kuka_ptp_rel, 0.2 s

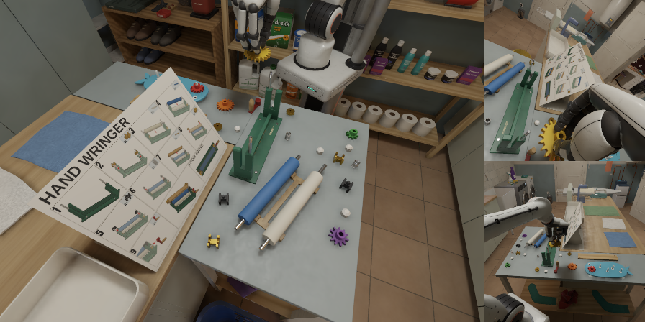R joints -3 -25 124 -14 52 -13, 486 44 258, -1 1 -100, 100 3 -1, 11, tips 21 50 177, 34 82 179, 9 82 178, -14 60 80, -31 60 73. Torso joints 465. Base. Camera 984 503 593, -40 -43 -81, -73 68 0

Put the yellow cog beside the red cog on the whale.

PTP_REL {A1 8.33, A2 4.47, A3 -0.69, A4 10.81, A5 -3.22, A6 -15.23}
GRIP(0.4)
